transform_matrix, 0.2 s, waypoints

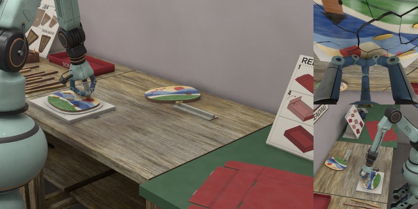R 383 224 30, 24 6 -97, 30 94 13, 0, tips 0 -6 131, 5 4 130, -7 3 131. Base. Camera -548 -1307 660, 60 72 -35, 77 -64 1
matrix: -0.923 0.302 0.238 0.383 0.323 0.945 0.056 0.224 -0.208 0.128 -0.970 0.030; gripper: 0.000; thumb: 0.000 -0.006 0.131; index: 0.005 0.004 0.130; middle: -0.007 0.003 0.131
base: 0.000 0.000 0.000

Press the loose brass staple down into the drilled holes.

matrix: -0.917 0.319 0.238 0.387 0.339 0.940 0.047 0.224 -0.209 0.123 -0.970 0.027; thumb: 0.000 -0.001 0.128; index: -0.003 -0.002 0.126; middle: 0.004 -0.003 0.125
